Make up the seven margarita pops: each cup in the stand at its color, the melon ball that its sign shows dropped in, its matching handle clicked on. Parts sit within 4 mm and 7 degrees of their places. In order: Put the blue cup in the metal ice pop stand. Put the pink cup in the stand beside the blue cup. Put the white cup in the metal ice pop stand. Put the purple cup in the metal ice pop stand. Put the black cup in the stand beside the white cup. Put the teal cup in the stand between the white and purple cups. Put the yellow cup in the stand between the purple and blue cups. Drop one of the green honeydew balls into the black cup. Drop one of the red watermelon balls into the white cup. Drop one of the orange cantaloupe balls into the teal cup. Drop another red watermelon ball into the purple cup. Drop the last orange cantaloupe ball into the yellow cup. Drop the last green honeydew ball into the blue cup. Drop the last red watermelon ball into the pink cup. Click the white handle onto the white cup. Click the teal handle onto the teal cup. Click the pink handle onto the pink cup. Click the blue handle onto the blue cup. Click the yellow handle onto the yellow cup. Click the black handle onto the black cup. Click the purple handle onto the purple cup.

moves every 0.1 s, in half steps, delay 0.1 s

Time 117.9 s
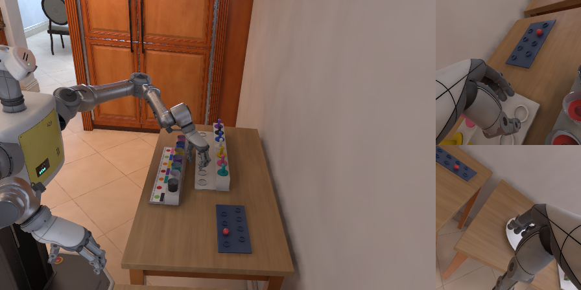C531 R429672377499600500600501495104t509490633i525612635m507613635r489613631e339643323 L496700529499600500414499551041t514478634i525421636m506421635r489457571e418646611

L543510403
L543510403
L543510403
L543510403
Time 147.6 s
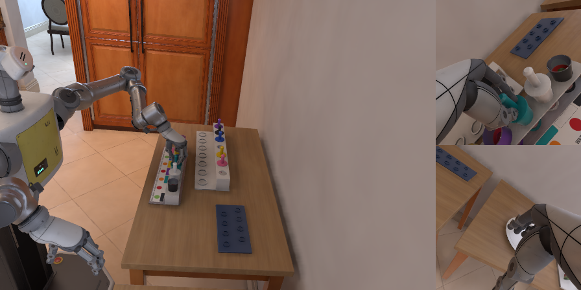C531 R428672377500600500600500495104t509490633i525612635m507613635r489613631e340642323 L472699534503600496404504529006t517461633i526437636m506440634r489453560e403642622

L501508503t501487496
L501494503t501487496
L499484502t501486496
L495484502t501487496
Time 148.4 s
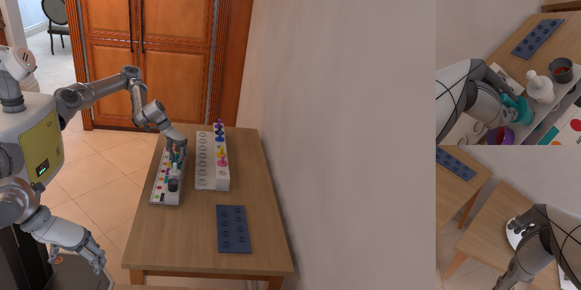C531 R428672377500600500600500495104t509490633i525612635m507613635r489613631e339643323 L472697534502600496404503528007t517461634i527436636m506440634r489453560e403640622

hold
L499498502497500501500
L499498502495500502500
L497500501495500502500
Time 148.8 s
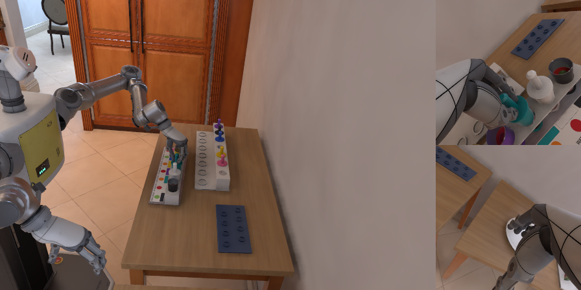C531 R429672377499600500600501495104t509490633i525612635m507613635r489613631e339643323 L473697535502600495404503528007t517460634i527436636m506440634r489453560e402640622

L497504501
L498508499
L498512499
hold
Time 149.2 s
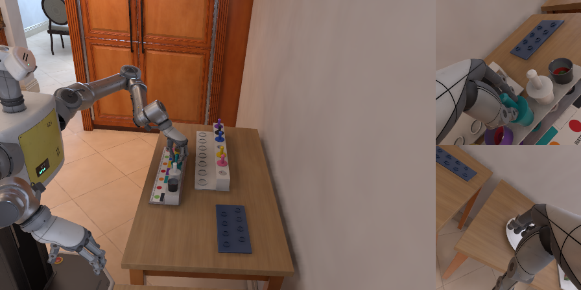C531 R429672377499600500600501495104t509490633i525612635m507613635r489613631e339643323 L473698535501600493404503528007t517460634i527436636m506440634r489453560e402641622

hold
L497502501t501493498i498506498
Lt500498499i499502499m500501499
L499502502t500501500i500499500m500499500
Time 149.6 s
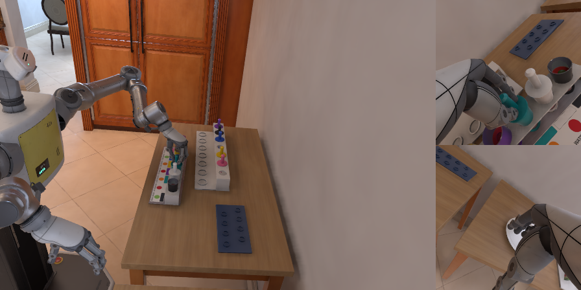C531 R428672377499600500600501495104t509490633i525612635m507613635r489613631e339643323 L473699534501600493404503528007t517461634i527436636m506440634r489453560e402641622

hold
Li500499500m500499500
Lt500501500i500499500m500498500
Lt499503500i500497500m500496500
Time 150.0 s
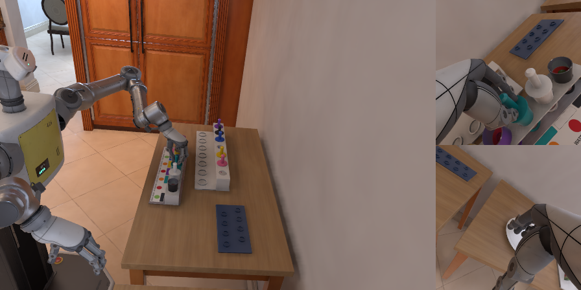C531 R429672377499600500600501495104t509490633i525612635m507613635r489613631e339643323 L473699534501600493404503528009t517462634i527435636m506439634r489453560e402642622

Lt499508500i500493499m500491501r500501503
Lt498513500i499491499m500489501r500503506
Lt497517500i499491500m500488501r500503507
Lt497517500i499493500m501489501r500502507
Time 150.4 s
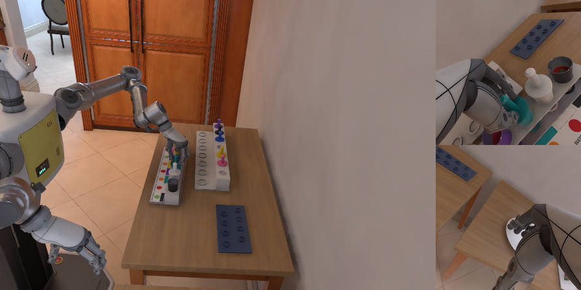C531 R429672377499600500600501495104t509490633i525612635m507613635r489613631e339643323 L473699534501600493404503528023t516468634i526428635m506431634r489455563e402642622

L497500501t499509500
Lt500499500m501496500r500500503
Lt501495500m500498500
Lt501495500
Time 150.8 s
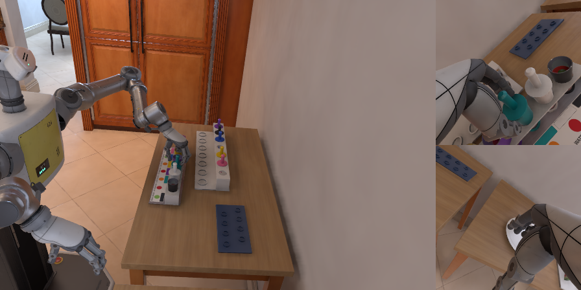C531 R429672377499600500600501495104t509490633i525612635m507613635r489613631e339643323 L473699534501600493404503528046t513483634i525421635m507421635r489457570e402642622

Lm500501500
Lm500502500
hold
hold
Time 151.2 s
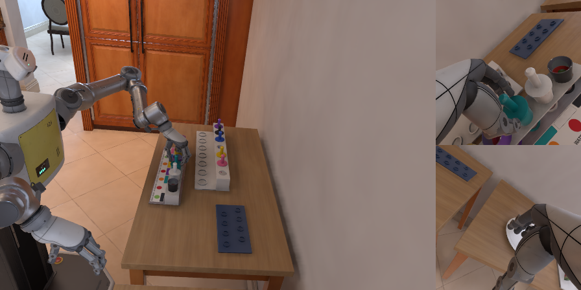C531 R429672377499600500600501495104t509490633i525612635m507613635r489613631e339643323 L473699534501600493404503528041t514477634i525421635m507420635r489457571e402642622

hold
L497496501
L497484501
L497464501
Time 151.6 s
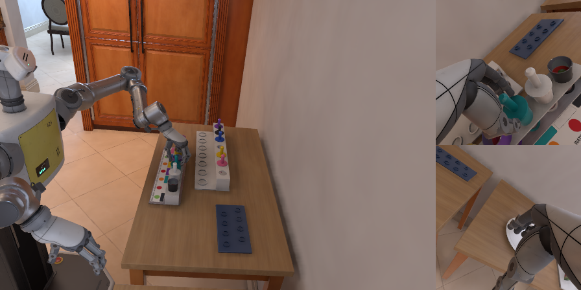C531 R429672377499600500600501495104t509490633i525612635m507613635r489613631e339643323 L473699534501600493404503528040t514477634i525421635m507421635r489457571e402642622

L500440500
L505422502
L520420509
L537430515500498500500e512462488
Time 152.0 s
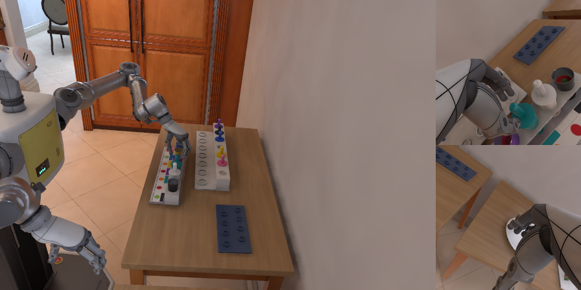C531 R429672377499600500600501495104t509490633i525612635m507613635r489613631e339643323 L473688535501600493404503528040t514477634i525421635m507421635r489457571e401635622

L560458523502490501500e528482482
L577484528504482500500e541504477
L587506530504478500500e550520472
L590518534504480500500e547524473
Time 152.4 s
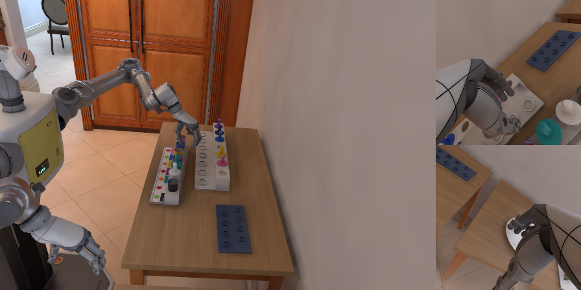C531 R428672377499600500600501495104t509490633i525612635m507613635r489613631e339643323 L486678539501600494402502522040t514477634i525421635m507421635r489457571e406631619

L590522534504482500500e549524469
L590524534504482500500
L590524534505482498500
L588526533505484498500
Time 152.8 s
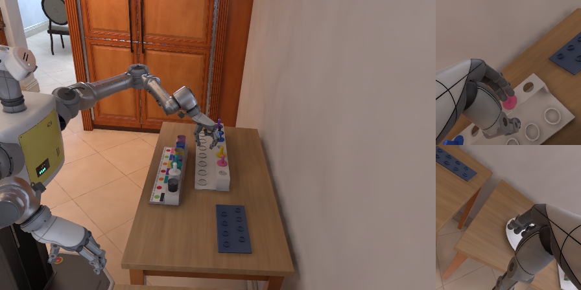C531 R429672377500600500600500495104t509490633i525612635m507613635r489613631e339643323 L506682546499600497400500508040t514477634i525421635m507421635r489457571e416635613

L577526528505484498500
L562526523503486497500
L538528517
L516530509
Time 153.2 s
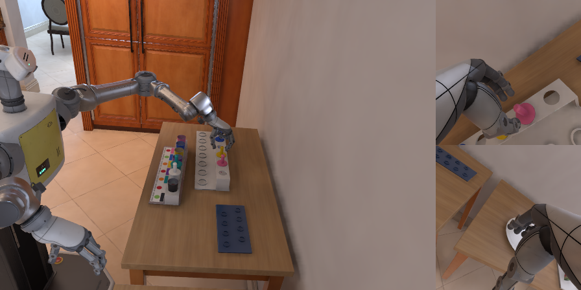C531 R429672377499600500600501495104t509490633i525612635m507613635r489613631e339643323 L523688552499600499400499497040t514477634i525421635m507421635r489457571e425640606

L503520503501498498500
hold
hold
hold
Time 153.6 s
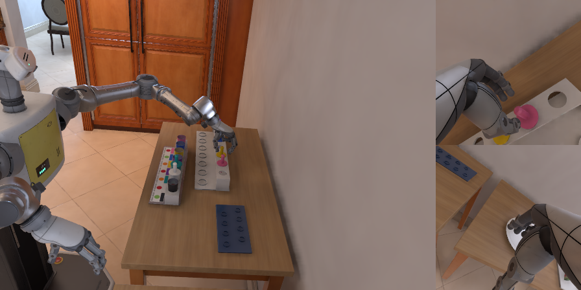C531 R428672377499600500600501495104t509490633i525612635m507613635r489613631e339643323 L525692553500600500400500495040t514477634i525421635m507421635r489457571e426643604

L499514502i500502500m500501500
L499530502t501497500i500505500m500505500e507510494
L499540502
L499540502t501497500i500505500m500505500
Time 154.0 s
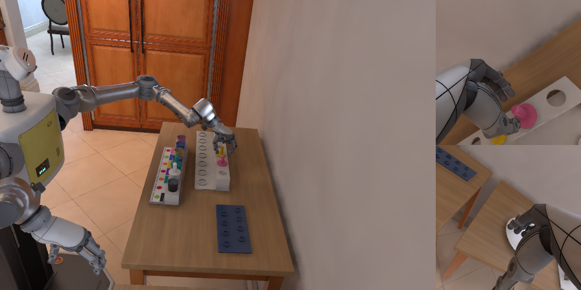C531 R429672377499600500600501495104t509490633i525612635m507613635r489613631e339643323 L525695553500600500400500495039t514477634i525422635m507422635r489457571e426644604

L497540501t500497500i500505500m500505500
L497530501i500505500m500505500
L497518501t500497500i500505500m500505500
Lt500497500i500505500m500505500
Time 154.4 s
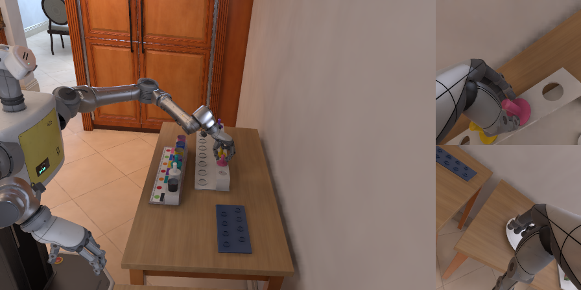C531 R429672377499600500600501495104t509490633i525612635m507613635r489613631e339642323 L525704553500600500400500495027t515473634i525430635m507430635r489457571e426648604

Lt500497500i500505500m500505500
Lt501497500i500505500m500505500
Lt501496500i500505500m500505500
Li500505500m500505500
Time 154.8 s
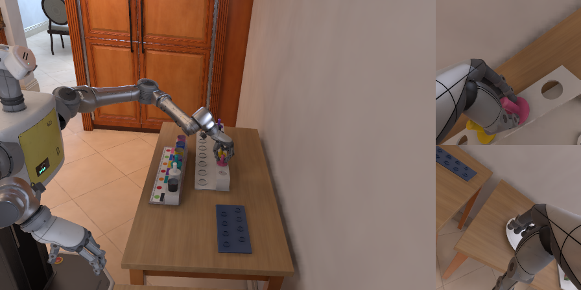C531 R429672377499600500600501495104t509490633i525612635m507613635r489613631e339643323 L525705553500600500400500495017t515470634i525436636m507436635r489457571e426649604

Lt501496501i500506500m500505500
L497494501t501496501i500501500m500505500
L497482501t500499500i500503499m500501499
L497464501t500494498i499505498m499503498r500500499
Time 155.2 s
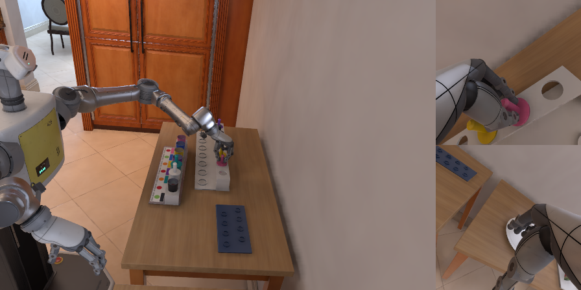C531 R429672377499600500600501495104t509490633i525612635m507613635r489613631e339642323 L525705553500600500400500495010t516467635i526440636m507441636r489457571e426649604

L497438501t501489496i499507497m499504497r500500497
L494418504t501489497i499505498
L484406512t501489497i498507498m500505498r500500497
L468408523t501489497r500500497e478444519
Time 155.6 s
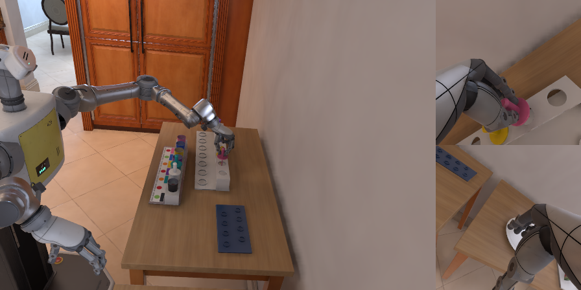C531 R429672377499600500600501495104t509490633i525612635m507613635r489613631e339642323 L525692553500600500400500495008t516465634i526441635m506442635r489456568e426643605

L450424539t501488497i498508498r500500497
L434446554500502500500t501487496i498508497m500506498r500500497
L424470562t501485496i498509497r500499497
L418492566499502502500t501485495m499506497r500499497
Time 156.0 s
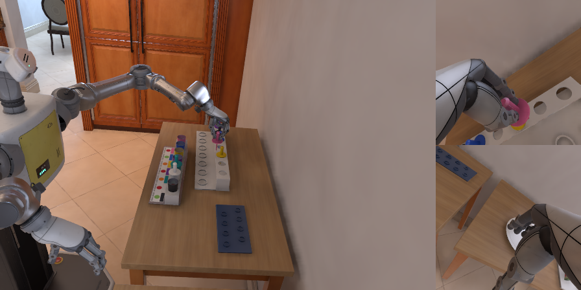C531 R429672377499600500600501495104t509490633i525612635m507613635r489613631e340643323 L517678559501600500400501495007t516465634i526441636m507442635r489456565e416633612

L417500568t501485496
L418502566499502502500t501486496r500499498
L418504566t501486495
L418504566501502503500t501486495r499499499
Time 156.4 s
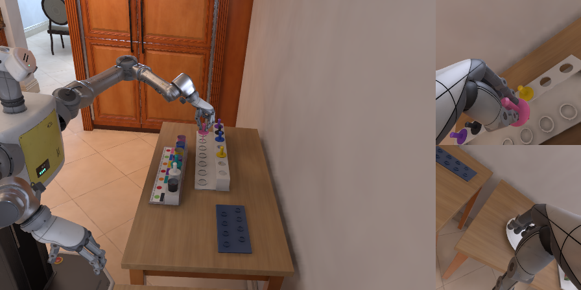C531 R429672377499600500600501495104t509490633i525612635m507613635r489613631e340643323 L498675575501600500400501497007t516465634i526442636m506443635r489455562e397627623

L418502566t501486495r499499499
L419502562499502502500t501486496
L427506555t501486496m500505498
L440510545t501486496i497509496
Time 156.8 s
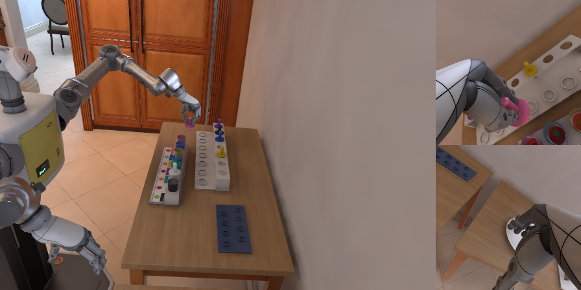C531 R429672377499600500600501495104t509490633i525612635m507613635r489613631e340643323 L483676587500600501400500498007t516465634i526441636m506443635r489454560e375618628

L463518529t501486496
L482526516t501486496
L493520506t501485496
Lt500485496
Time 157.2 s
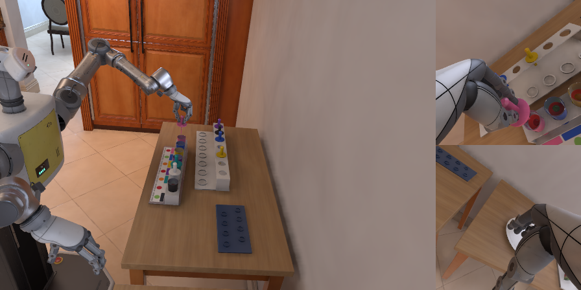C531 R428672377500600500600501495104t509490633i525612635m507613635r489613631e340643323 L472679596500600500400500498007t516465634i525441636m507443635r488454560e365613628

Lt500485496
Lt500486496
Lt500486496
Lt500486496
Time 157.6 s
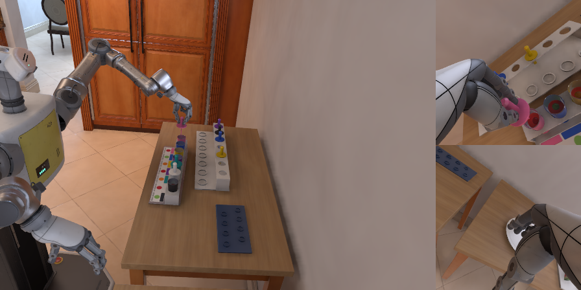C531 R429672377499600500600501495104t509490633i525612635m507613635r489613631e340643323 L472681596500600500400500498007t516465634i525441636m507443635r488454560e365613628

Lt500486496
L498498499t500486496
Lt500486496
Lt500486496
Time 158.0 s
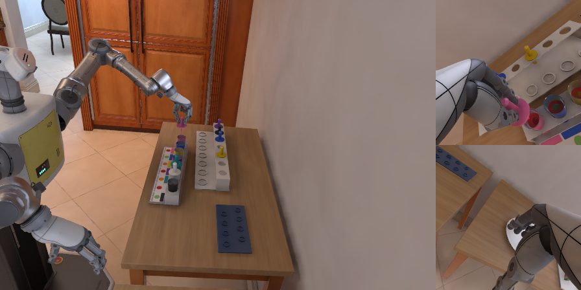C531 R429672377499600500600501495104t509490633i525612635m507613635r489613631e340643323 L472681596500600500400500498007t516465634i525441636m507443635r488454560e365613628

L498498499t500486496
Lt500485496
L500504500t500485496
L500516500499502497500t500485496
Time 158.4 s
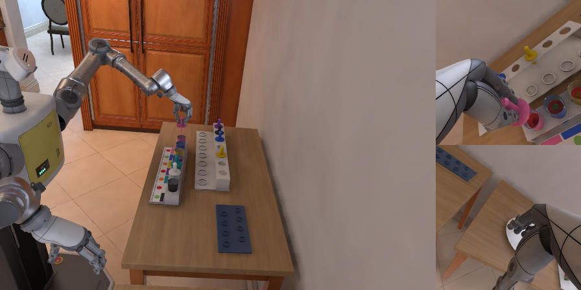C531 R429672377499600500600501495104t509490633i525612635m507613635r489613631e340643323 L472681596500600500400500498007t516465634i525441636m507443635r488454560e365613628

L500530500498502495500t499486495
L498542499t499486495
L498546499t499486495
L498546499t499486496
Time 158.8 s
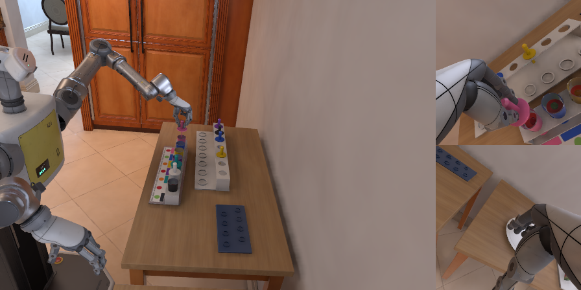C531 R429672377499600500600501495104t509490633i525612635m507613635r489613631e340643323 L473686596502600499400502499007t516465634i525441636m507443635r488454560e366615628

L498538499t499486496
L498528499t499486496
L497520501t499485496
Lt499485496
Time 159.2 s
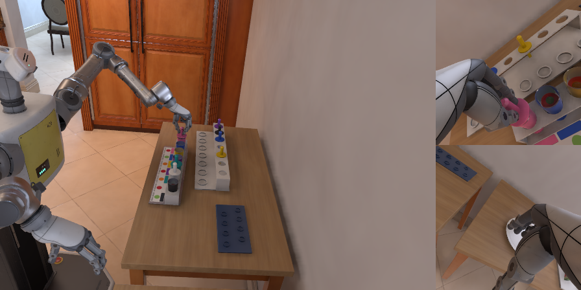C531 R429672377499600500600501495104t509490633i525612635m507613635r489613631e340643323 L473696596502600499400502499007t516465634i525441636m507443635r488454560e368617629

Lt499485495
Lt499485495
Lt499485495
Lt499486495
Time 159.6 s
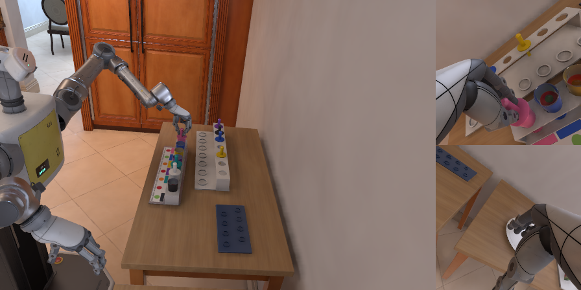C531 R428672377499600500600501495104t509490633i525612635m507613635r489613631e340643323 L473697596502600499400502499007t516465634i525441636m507443635r488454560e369618629

Lt498486496
Lt498485496m500504498
Lt498485496
L498504499t498485495
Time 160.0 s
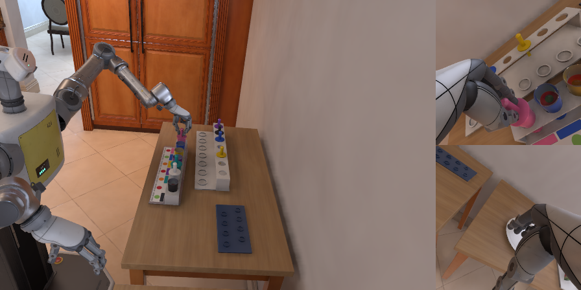C531 R429672377499600500600501495104t509490633i525612635m507613635r489613631e340643323 L473697596502600499400502499007t516465634i525441636m507443635r488454560e369618629

L498512499t498485495
L498520499t498485495
L497528501t498485495
L497534501t501486496m499506497
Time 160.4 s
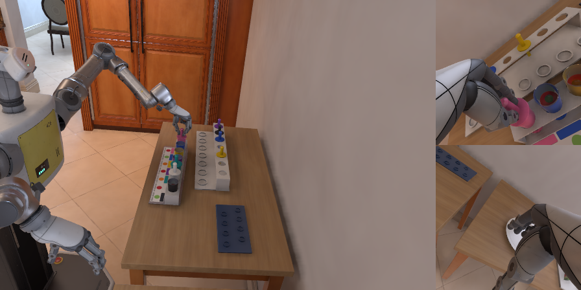C531 R428672377500600500600500495104t509490633i525612635m507613635r489613631e340643323 L473698596503600499400503499007t516465634i525442636m507443635r488454560e369618629

L497536501t501486496
L497538501t501486496
Lt501486496i499508497
L500528504t501486496
